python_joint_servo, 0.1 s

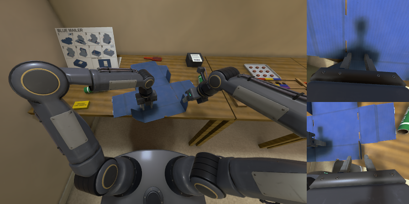R joints -56 -9 -39 117 -23 55 7, 385 -190 111, 34 19 -92, 30 -95 -8, 40. L joints -8 33 31 103 -35 66 73, 401 37 15, 0 0 -100, 29 -96 0, 40. Torso joints 296. Base. Head 0 53. Camera 45 -1 541, 60 0 -80, 0 -100 0
right.servo_j([-0.972, -0.154, -0.687, 2.043, -0.406, 0.953, 0.122])
right.gripper.move(0.040)
left.servo_j([-0.143, 0.568, 0.535, 1.792, -0.616, 1.158, 1.269])
left.gripper.move(0.040)
torso.move(0.296)
base.move(0.000, 0.000, 0.000)
head.move(-0.001, 0.926)

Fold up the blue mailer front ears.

right.servo_j([-0.923, -0.291, -0.609, 2.204, -0.663, 0.790, 0.296])
left.servo_j([-0.141, 0.574, 0.532, 1.797, -0.620, 1.151, 1.271])
